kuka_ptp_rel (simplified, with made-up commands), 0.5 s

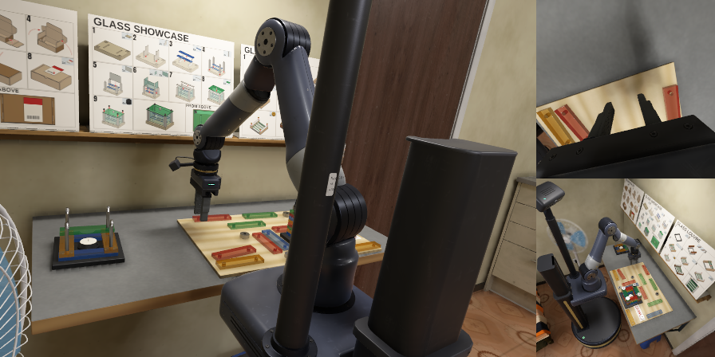R joints -11 37 94 0 48 104, 484 88 72, 1 1 -100, 100 -6 1, 44. Torso joints 527. Base. Camera -428 488 463, 80 -54 -26, -52 -84 14

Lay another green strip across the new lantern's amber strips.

PTP_REL {A1 14.97, A2 0.96, A3 0.85, A4 0.14, A5 -1.82, A6 -15.33}
